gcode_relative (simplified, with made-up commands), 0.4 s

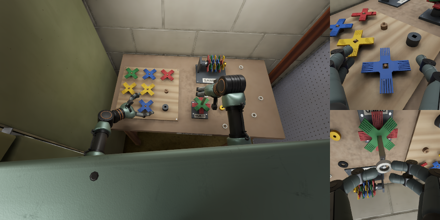R 481 -234 157, 39 7 -92, 9 99 12, 19, tips 0 -20 130, 12 17 131, -12 14 130. L 500 84 52, 54 -70 -47, -82 -56 -9, 113, tips 0 66 145, 12 -64 147, -12 -65 147. Base. Head -4 66. Camera 112 -4 809, 41 -3 -91, -7 -100 0

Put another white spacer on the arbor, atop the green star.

T1 G91 G1 X0.1 Y-0.1 Z-46.2 A0.0 B0.0 C0.0 S13.9
T1 M100 (thumb) 0.0 1.0 -0.4
T1 M100 (middle) 0.0 -1.1 0.1
